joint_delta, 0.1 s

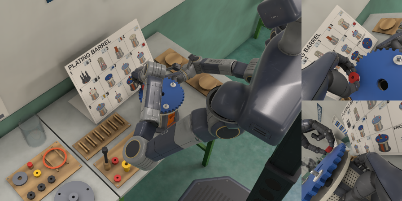R joints 33 23 -45 44 110 -74 -33, 456 -34 85, -39 91 -14, 92 39 0, 87, tips 15 -7 124, 21 94 126, 4 94 126, -13 94 122, -28 91 108. L joints 36 52 -84 99 35 -68 29, 496 41 181, 0 1 -100, -87 50 1, 22, tips 17 -28 124, 23 -65 125, 5 -65 125, -10 -40 62, -21 -39 56. Torso joints 718. Base. Camera -102 819 1331, 37 -50 -78, -79 -61 2

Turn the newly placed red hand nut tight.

R499501500499501499500485t500529503i499481501m500492499r500495501l500500501 L528552491439738590176485t500475491i498513496m500512495r500500497l500500498 B500500500
